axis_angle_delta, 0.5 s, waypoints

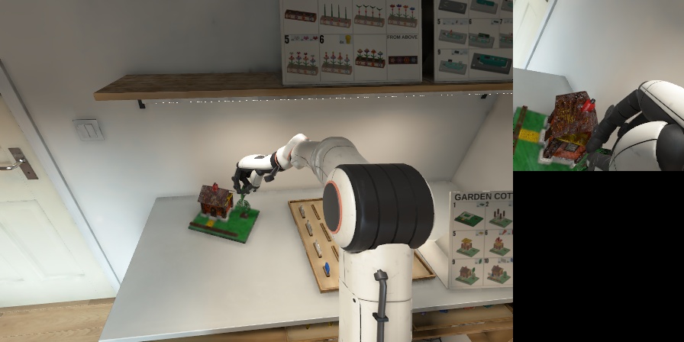R 728 128 160, 11 20 -97, 68 70 22, 0, tips 24 71 172, 32 88 176, 8 45 143, -13 47 96, -28 49 86. Base. Camera 31 149 705, 84 -7 -54, -9 -100 0

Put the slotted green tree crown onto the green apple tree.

position: 0.0 0.0 -0.4; thumb: -0.9 1.3 -0.7; index: -0.1 -1.0 -0.3; middle: 0.0 -0.5 -0.7; ring: 0.0 0.0 0.0; little: 0.1 0.0 0.0
base: 0.0 -0.1 0.0
